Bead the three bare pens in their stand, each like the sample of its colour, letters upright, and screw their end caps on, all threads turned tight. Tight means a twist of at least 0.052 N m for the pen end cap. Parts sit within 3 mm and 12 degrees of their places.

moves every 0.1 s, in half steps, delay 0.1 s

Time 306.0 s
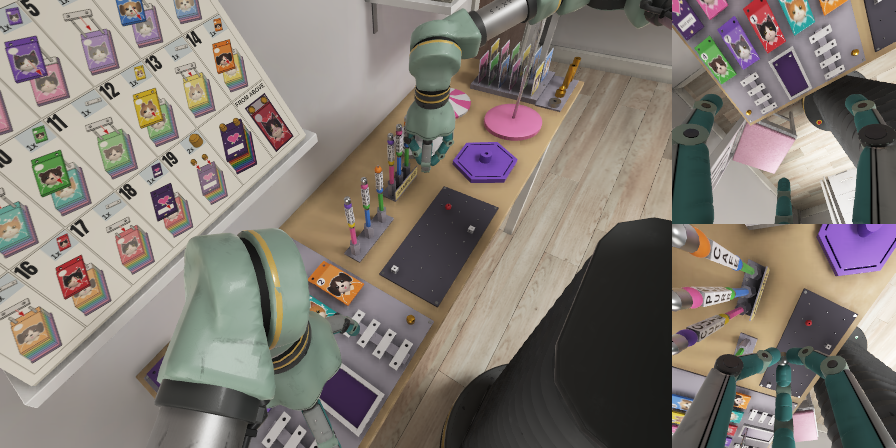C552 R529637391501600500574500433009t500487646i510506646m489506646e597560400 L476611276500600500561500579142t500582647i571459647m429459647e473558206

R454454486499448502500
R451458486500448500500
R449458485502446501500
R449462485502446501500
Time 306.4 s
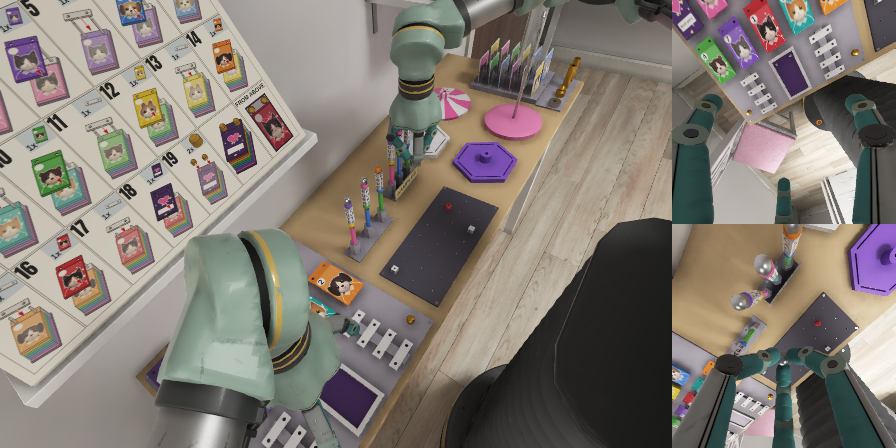C552 R521630389500600500590500456009t500487646i510506646m489506646e590556397 L476611276500600500561500579142t500582647i571459647m429459647e473558206

R449466485500448500500
R451470486500448500500
R454474486500448500500
R460480488500448500500
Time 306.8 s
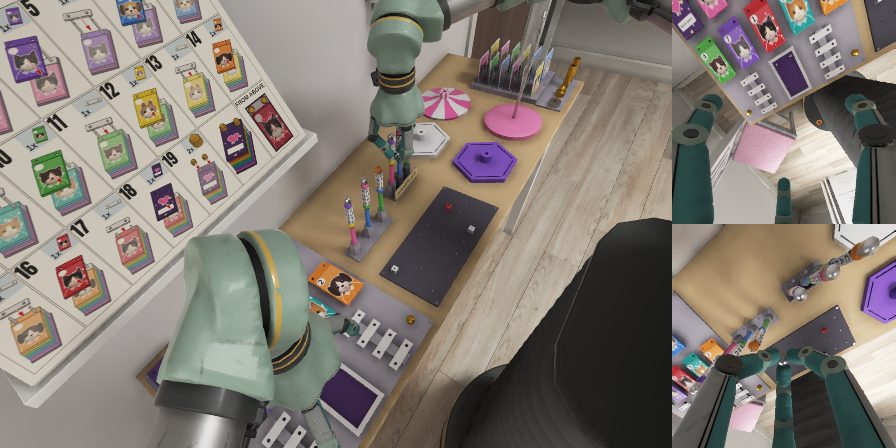C552 R514625387500600500598500480009t500487646i510506646m489506646e582553392 L476611276500600500561500579142t500582647i571459647m429459647e473558206

R465486491500448503500
R473490492499446502500
R477494493499446502500
R483494495500456500500
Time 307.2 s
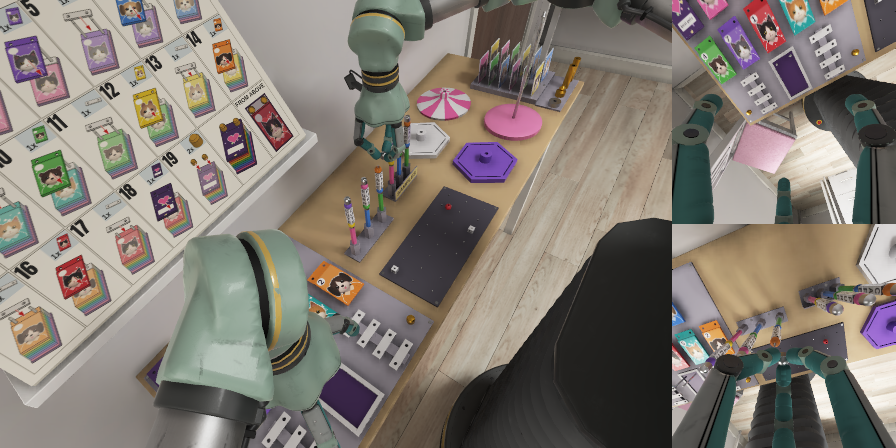C552 R506623385500600500599500511009t500487646i510506646m489506646e577552388 L476612276500600500561500579142t500582647i571459647m429459647e473558206

R490496496502472501500
hold
hold
R503498500500498500500
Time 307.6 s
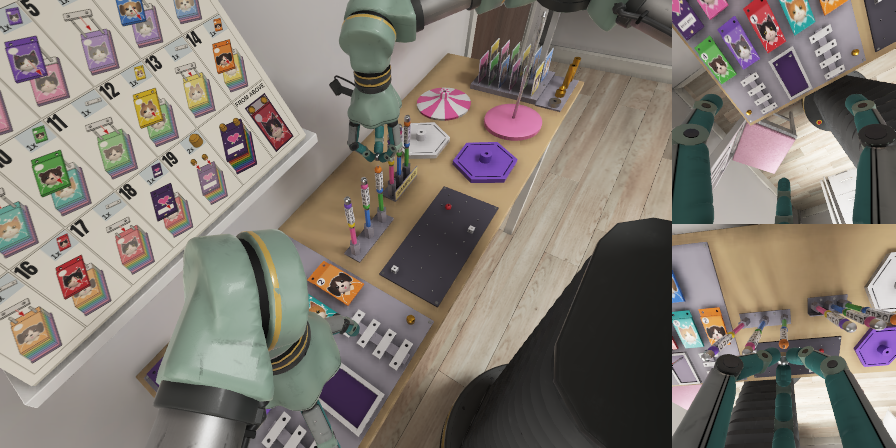C552 R504622384500600500595500530009t500487646i510506646m489506646e574552387 L476612276500600500561500579142t500582647i571459647m429459647e473558206

hold
hold
hold
R504512501
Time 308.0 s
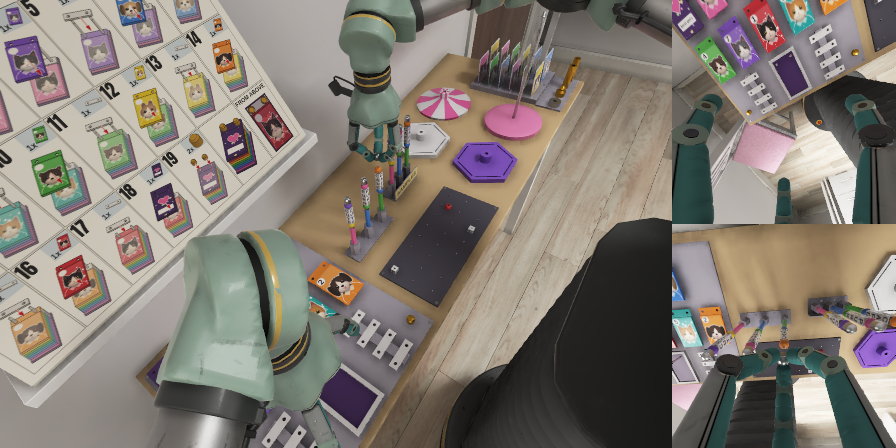C552 R504622384500600500595500531009t500487646i510506646m489506646e574552387 L476611276500600500561500579142t500582647i571459647m429459647e473558206

R503524503
R503528503
R502524501
R503516500
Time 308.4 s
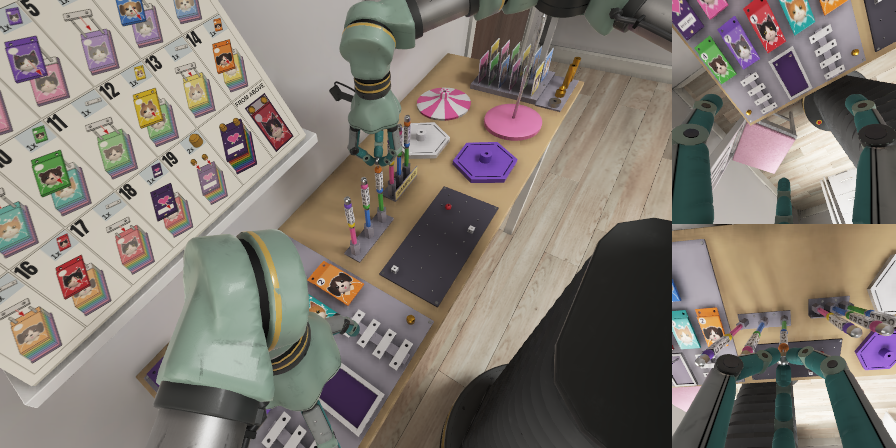C552 R504626385500600500595500531009t500487646i510506646m489506646e574554387 L476611276500600500561500579142t500582647i571459647m429459647e473558206

hold
R504504498
hold
hold
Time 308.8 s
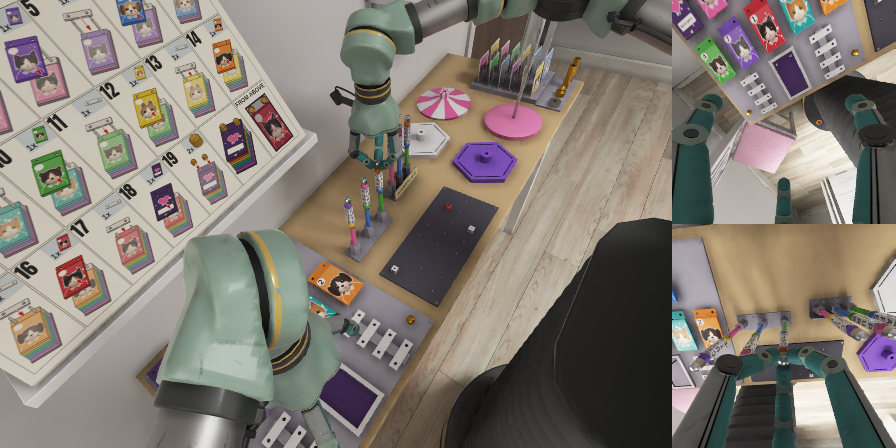C552 R504627385500600500595500531009t500487646i510506646m489506646e573555387 L476611276500600500561500579142t500582647i571459647m429459647e473558206

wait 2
Ri495497497m503497499
hold
R504498501
hold
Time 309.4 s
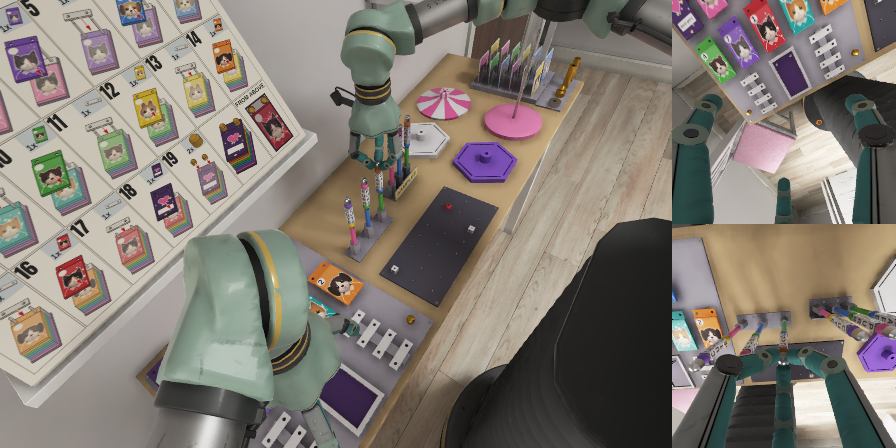C552 R504628385500600500595500531009t500486646i510506646m488506646e573556387 L476611276500600500561500579142t500582647i571459647m429459647e473558206

hold
R504498501500544500500
R504496498500588500500
R504496498500624500500
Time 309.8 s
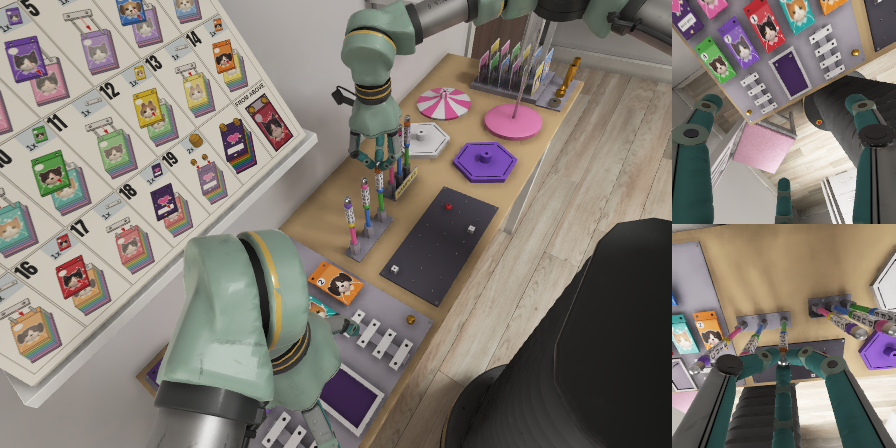C552 R504628385500600500598500522009t500486646i510506646m488506647e574556387 L476611276500600500561500579142t500582647i571459647m429459647e473558206

R504498498500640500500m505497498
R503498500500644500500
R503498500500646500500
R503496500500648500500
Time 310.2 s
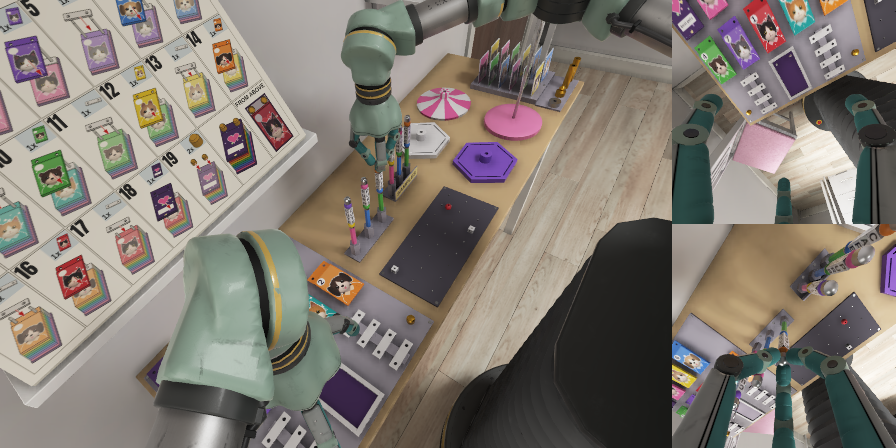C552 R504628385500600500587500452009t500486646i510506646m488506647e574557388 L476611276500600500561500579142t500582647i571459647m429459647e473558206

R503496500500648500500
R503496500500648500500
R503498500500648500500
R503498500500648500500e494506498
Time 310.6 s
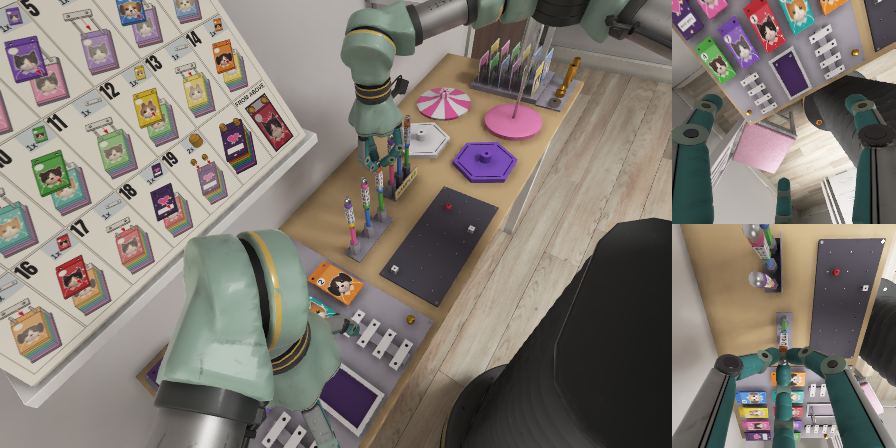C552 R504628385500600500527500404009t500486646i510506646m488506647e574558388 L476611276500600500561500579142t500582647i571459647m429459647e473558206

R503498500500648500500
R503496500500648500500i496498498m504496497
R503498500500648500500
R503498500500648500500
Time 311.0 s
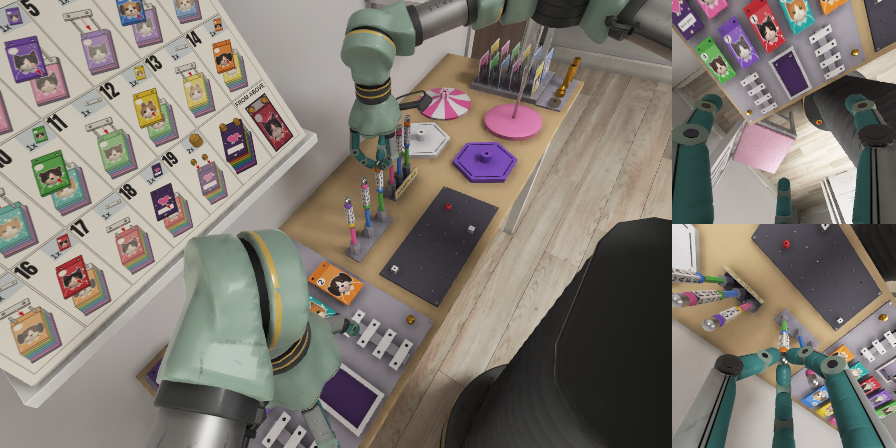C552 R504628385500600500451500413009t500486646i510506646m488506647e574558388 L476611276500600500561500579142t500582647i571459647m429459647e473558206

R504498498500648500500
R504496498500648500500
R503496500500640500500
R503496500500604500500
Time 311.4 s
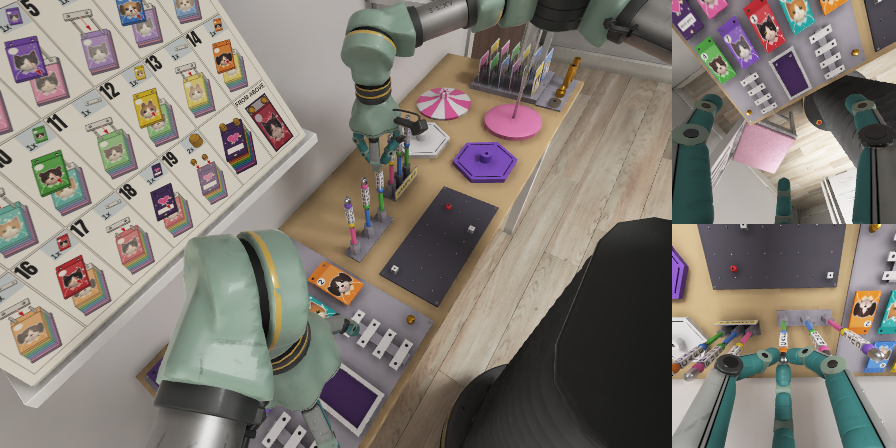C552 R504628385500600500407500464009t500486646i510506646m488506646e574560389 L476612276500600500561500579142t500582647i571459647m429459647e473558206

hold
hold
hold
hold
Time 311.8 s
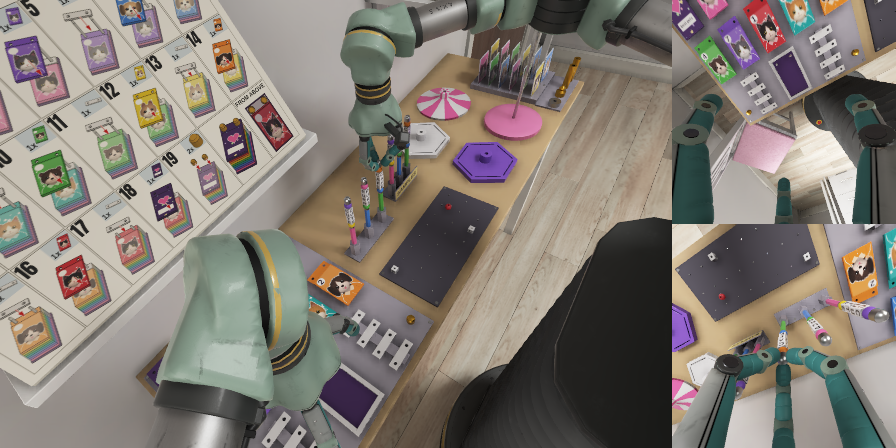C552 R504628385500600500400500508009t500486646i510506646m488506646e574561389 L476612276500600500561500579142t500582647i571459647m429459647e473558206

hold
Rt500503499i497499499m504497498
Rt500501500i499500500m501499500
Rt500499500i501500500m499500500
Rt500498500i502501500m498501500
Rt500497499i503501499m497501499
Ri502501500
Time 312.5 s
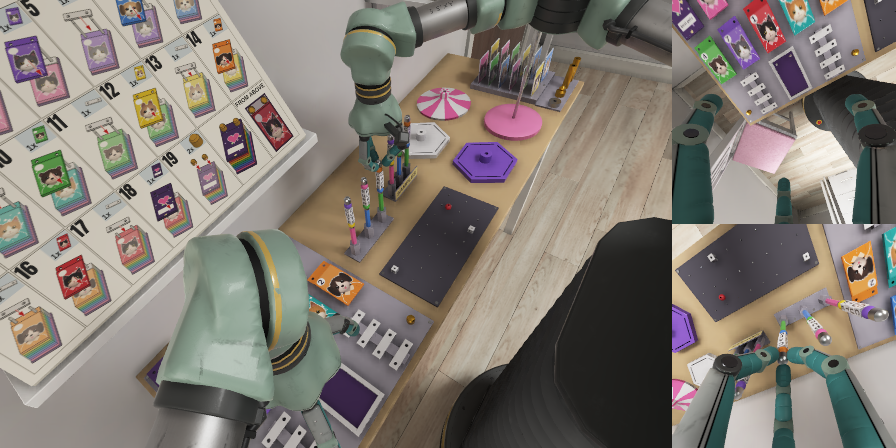C552 R504628385500600500400500508013t500484647i512506646m487507647e574561389 L476611276500600500561500579142t500582647i571459647m429459647e473558206

Rt500499500i503502500m498501500
Rm499502501
R506500500t500500501
hold
R508504499500494500500
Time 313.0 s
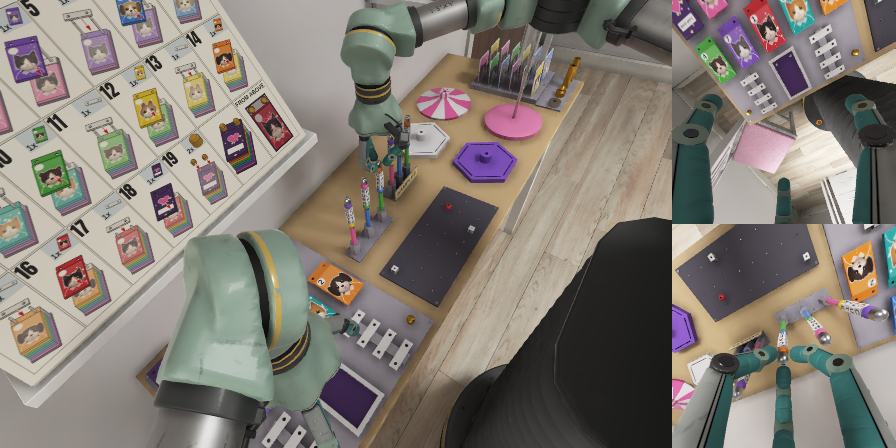C552 R504628385500600500400500508018t500483646i515508646m485508647e574561389 L476611276500600500561500579142t500582647i571459647m429459647e473558206

R507502498500456500500
R507502498500410500500
R504498498500374500500
R503498500500356500500
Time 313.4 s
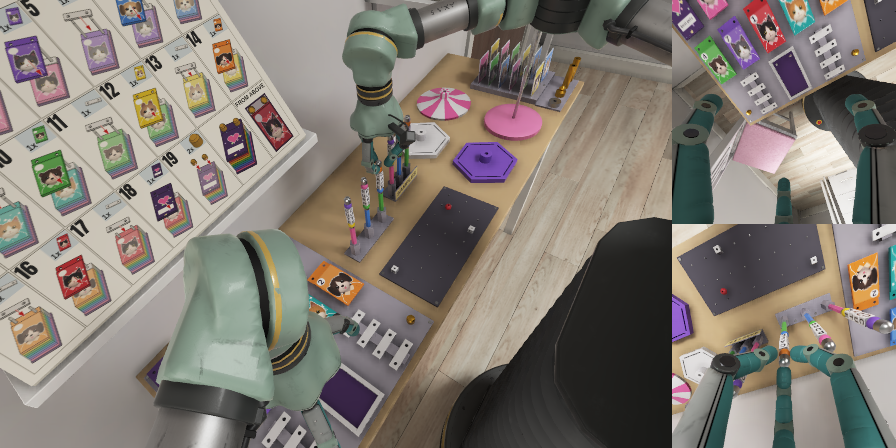C552 R504628385500600500400500491019t500483647i515508646m485509647e575561389 L476611276500600500561500579142t500582647i571459647m429459647e473558206

R503496500500350500500
R503498500500346500500
R503496500500346500500
R504498498500346500500
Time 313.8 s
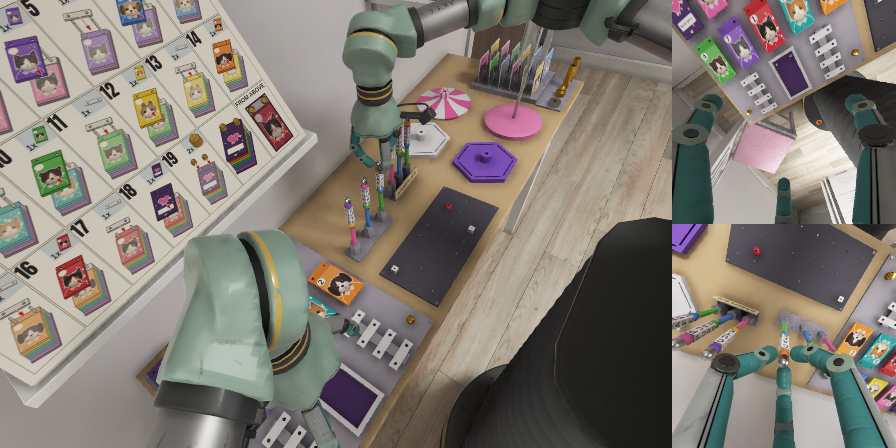C552 R504628385500600500435500424019t500483647i515508646m485509647e574559389 L476611276500600500561500579142t500582647i571459647m429459647e473558206

R503498500500346500500
R503498500499344502500
R503498500499344502500
R503496500500346500500
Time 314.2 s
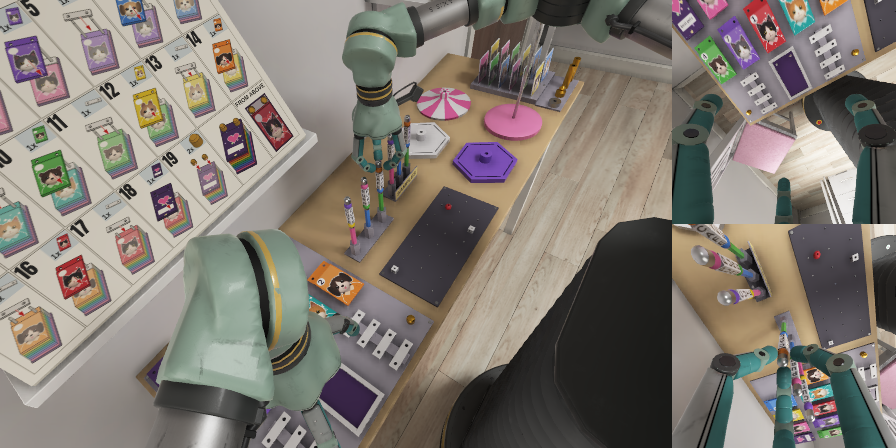C552 R504628385500600500512500401019t500483647i515508646m485509647e574558388 L476611276500600500561500579142t500582647i571459647m429459647e473558206

R503496500502346501500
R504496498500346500500
R504498498500346500500
R504498498500346500500
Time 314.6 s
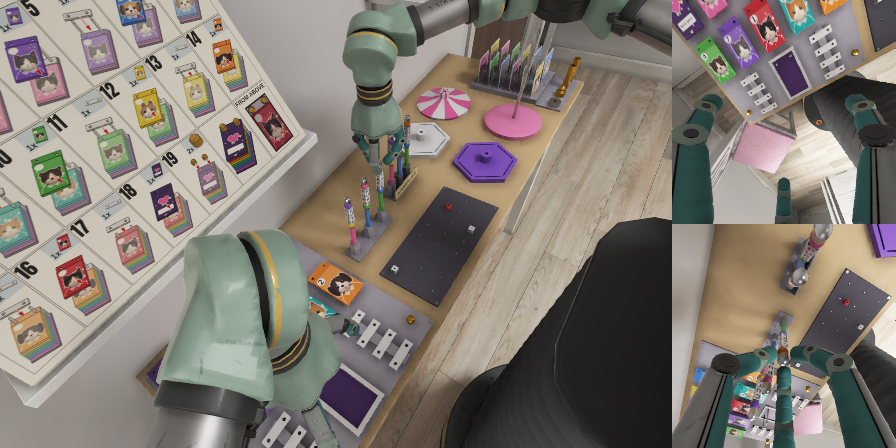C552 R504628385500600500575500433019t500483647i515508646m485509647e574556388 L476611276500600500561500579142t500582647i571459647m429459647e473558206

R503498500500346500500
R503498500500344500500
R503498500500344500500
R504498501499346502500
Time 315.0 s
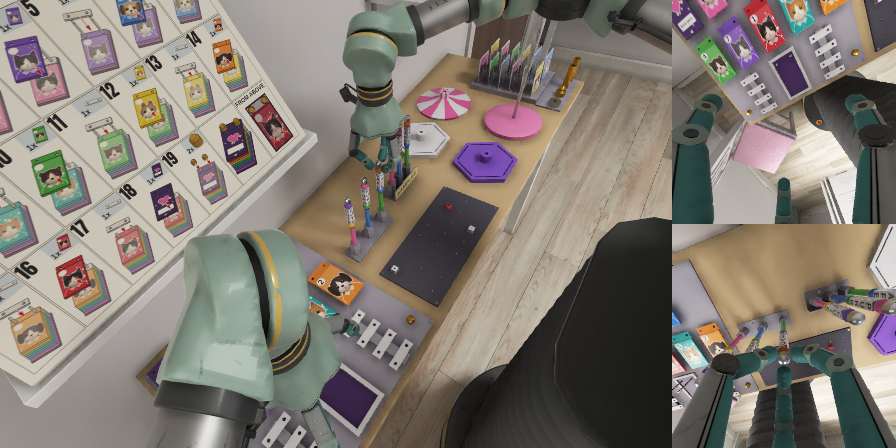C552 R504628385500600500598500520019t500483647i515508646m485509647e574555387 L476611276500600500561500579142t500582647i571459647m429459647e473558206

R503496500499346502500
R504496501500346500500
R503496500500346500500
R503498500500346500500
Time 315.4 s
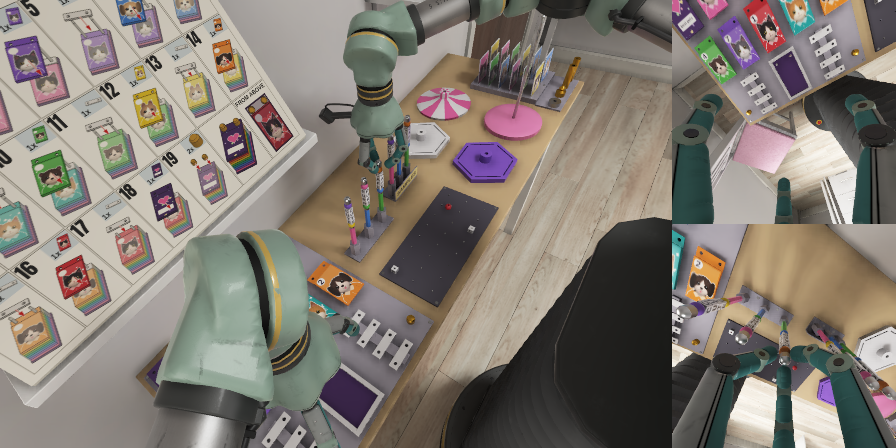C552 R504628385500600500561500579019t500483647i515508646m485509647e574555387 L476611276500600500561500579142t500582647i571459647m429459647e473558206

R503498500500346500500
R503498500500346500500
R503498500500344500500
R504498498500352500500
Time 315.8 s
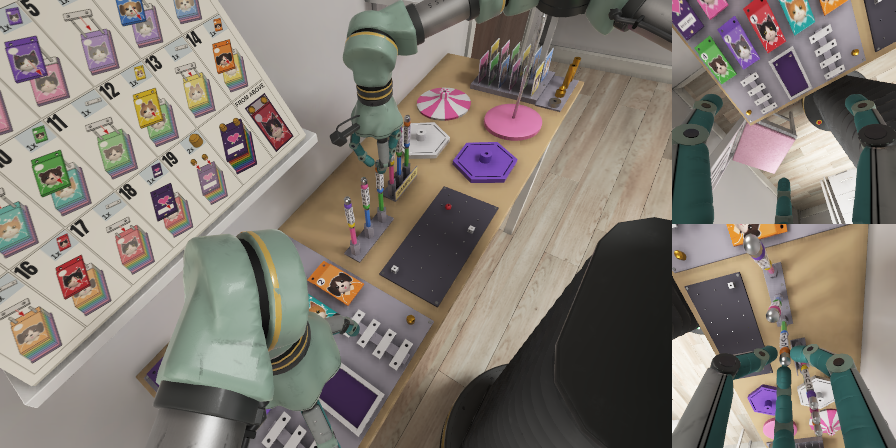C552 R504628385500600500483500599019t500483647i515508646m485509647e574554387 L476611276500600500561500579142t500582647i571459647m429459647e473558206

R504498498500390500500
hold
hold
hold
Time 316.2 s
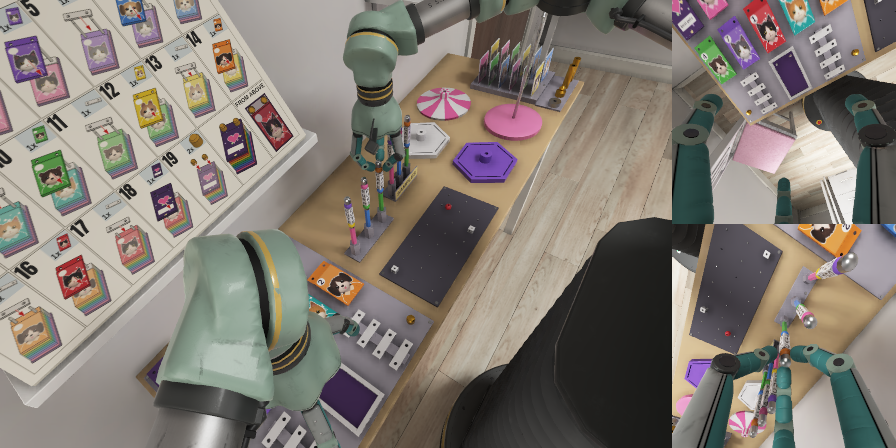C552 R504628385500600500420500560019t500483647i515508646m485509647e574553387 L476611276500600500561500579142t500582647i571459647m429459647e473558206

hold
hold
Rt500505500i497499501m504498500
Ri496498501m505497500
Rt500506500i496498500m505497500
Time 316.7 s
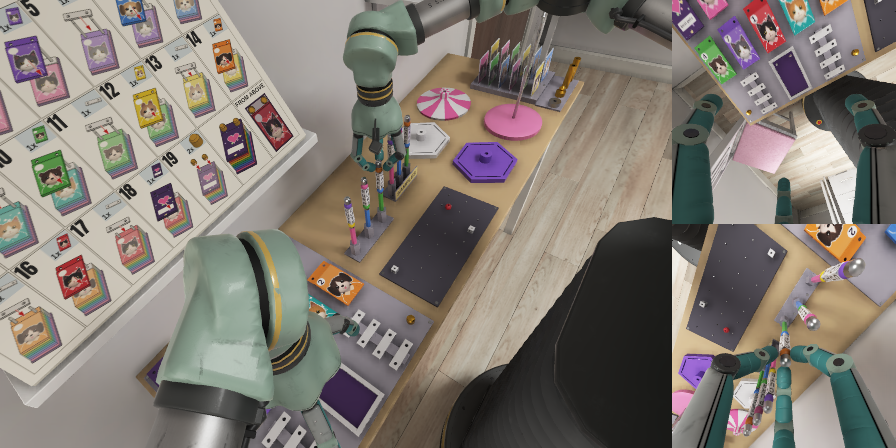C552 R504628385500600500418500557017t500484647i515508647m485509647e574553387 L476611276500600500561500579142t500582647i571459647m429459647e473558206

Rt500506500i495497500m505497500
Rt500502499i497498498m503498498
Rt500504497i493496496m507496496
R504498501500506500500t500505496i491495494m508495494
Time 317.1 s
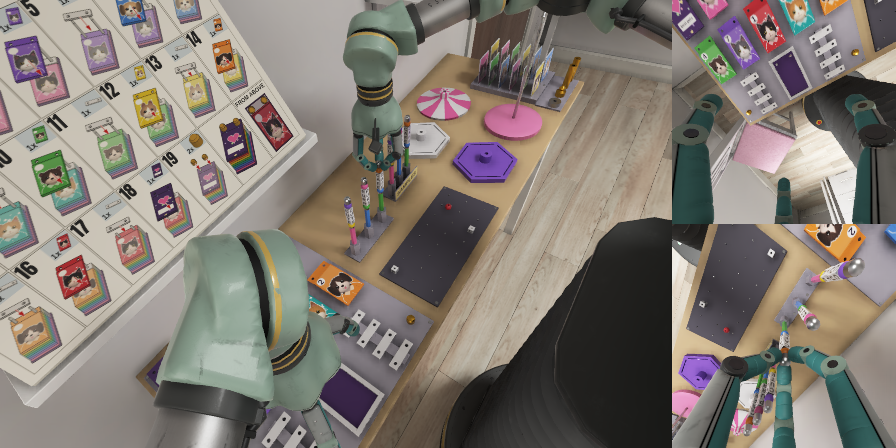C552 R504628385500600500418500557010t500488648i512507648m488507648e574553387 L476611276500600500561500579142t500582647i571459647m429459647e473558206

R503498500500544500500i492496496m508496496
R503498500500590500500
R503496500500626500500i493497497
R503496500500644500500
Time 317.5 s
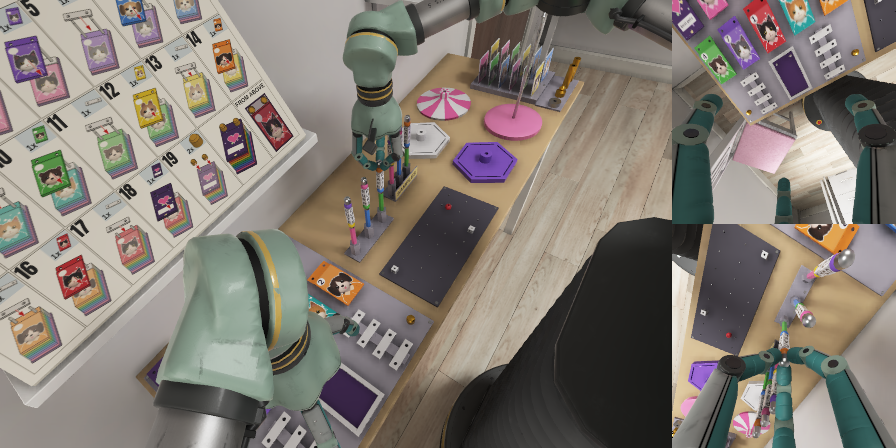C552 R504628385500600500429500571009t500488646i511506647m489507647e574554387 L476612276500600500561500579142t500582647i571459647m429459647e473558206

R503496500500650500500
R503498500500652500500
R503498500502654501500
R504498501502654501500
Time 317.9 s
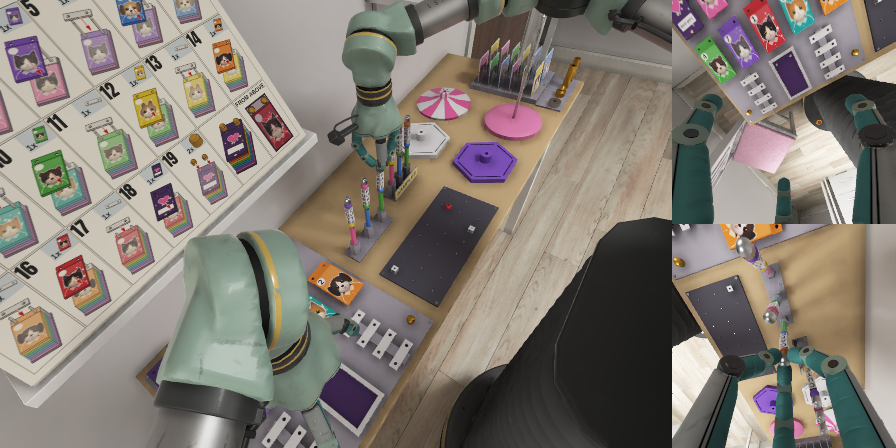C552 R504628385501600500499500600009t500488646i511506647m489507647e573554387 L476611276500600500561500579142t500582647i571459647m429459647e473558206

R506496500502654501500
R506496500499654502500
R504496498499654502500m507495496
R503498500500654500500
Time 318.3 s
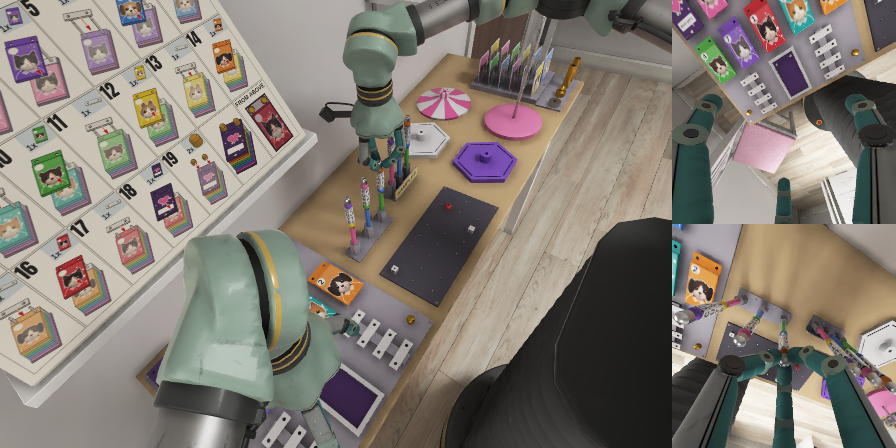C552 R504628385500600500565500576009t500488646i511506647m489507647e574555387 L476611276500600500561500579142t500582647i571459647m429459647e473558206

R503498500500654500500
R503498500500654500500
R503498500500654500500
R504496498500654500500
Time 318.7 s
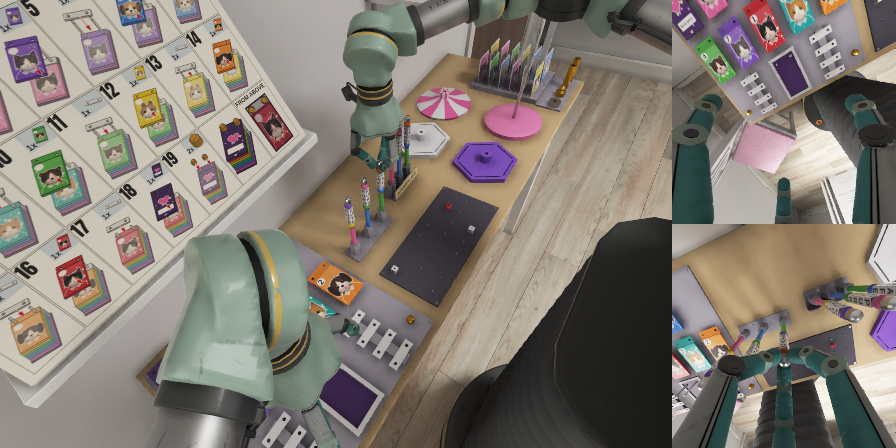C552 R504628385500600500600500494009t500488646i511506647m489506647e574556388 L476611276500600500561500579142t500582647i571459647m429459647e473558206

R503496500500654500500
R503496500500654500500
R503498500500654500500
R503498500500654500500
